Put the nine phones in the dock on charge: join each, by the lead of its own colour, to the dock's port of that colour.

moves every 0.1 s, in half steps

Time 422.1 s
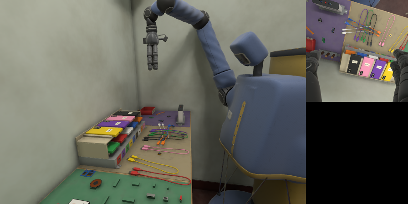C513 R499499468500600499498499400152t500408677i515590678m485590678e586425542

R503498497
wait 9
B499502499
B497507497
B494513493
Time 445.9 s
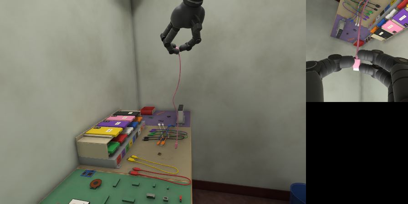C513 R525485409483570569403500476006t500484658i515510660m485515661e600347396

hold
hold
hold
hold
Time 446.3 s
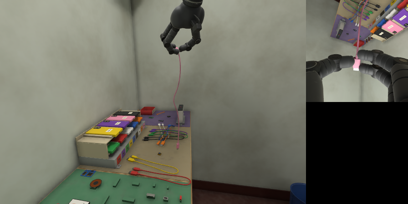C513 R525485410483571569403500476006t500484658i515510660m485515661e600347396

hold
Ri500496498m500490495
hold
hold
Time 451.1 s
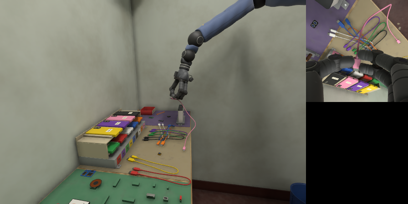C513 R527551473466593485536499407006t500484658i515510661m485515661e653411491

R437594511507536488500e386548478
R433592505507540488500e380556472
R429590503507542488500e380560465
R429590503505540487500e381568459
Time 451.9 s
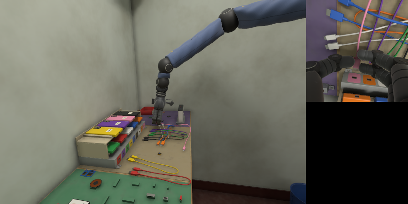C513 R498589478483598507486504401006t500484658i515510661m485515661e608443479

R444534499512516492500e430580456
R453512498e452554465
R470498499504504500500e467526475
R489498500e482516486
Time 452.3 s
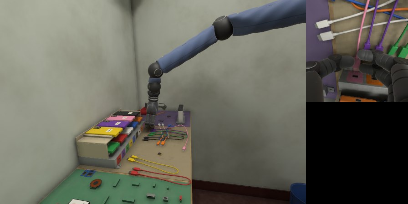C513 R490593479487599511480509402006t500484658i515510661m485515661e597454472

hold
hold
hold
hold
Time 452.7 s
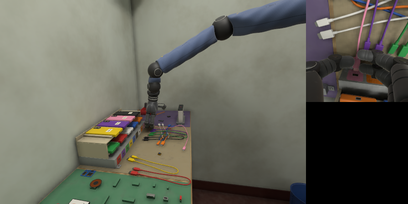C513 R490593479487598512480509402006t500484658i515510661m485515661e597454472

R492496499500500496500
R484494502499500493500
R482494501
R485496500501500498500
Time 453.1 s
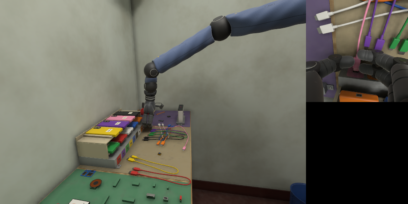C513 R487593480490599511481509402006t500484658i515510661m485515661e592455468

R488496502
R492496499
hold
R499496497
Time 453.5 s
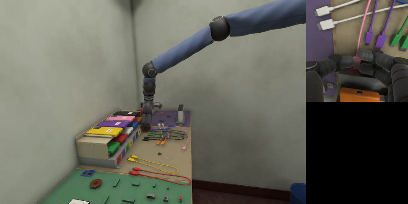C513 R485593480490599511481509402006t500484658i515510661m485515661e590455466

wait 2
R499496497t500513491i500493496m500485490
R496496498497500501500t500518488i500488494m500481488
R496496498496500500500t500519487i500488493m500480487
R496496498t500520487i500487493
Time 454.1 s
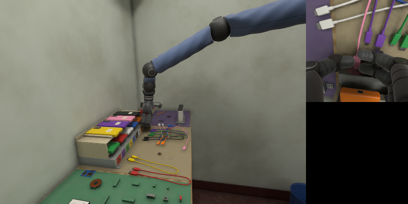C513 R485593480490599509481507402006t500484659i515510661m485515661e591456466

R494496498509500499500m500479487
R494496498518500499500
R493496497509500499500
R492496499497500501500
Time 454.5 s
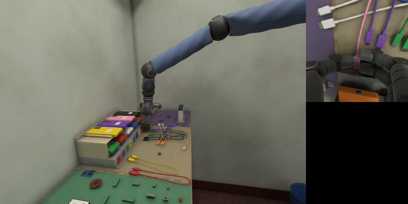C513 R485592480491598515481513403006t500484659i515510661m485515661e589455464

R490498502494500504500
R490500502497500507500
R489500500501498509500
R491500501501498509500
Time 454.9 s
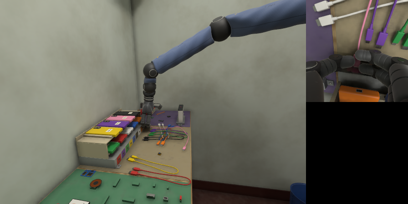C513 R484593481486598513481511402001t500485660i515502657m485515660e591456467

R492496499i500489492m500480488
Ri500496496
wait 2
R490496498
R487496499
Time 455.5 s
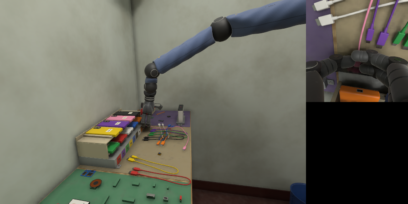C513 R484593481485598513481510402000t500485659i515499654m485516660e593456468

R487496499499502502500m500481490
Rt500520486i500495497m500478490
hold
hold
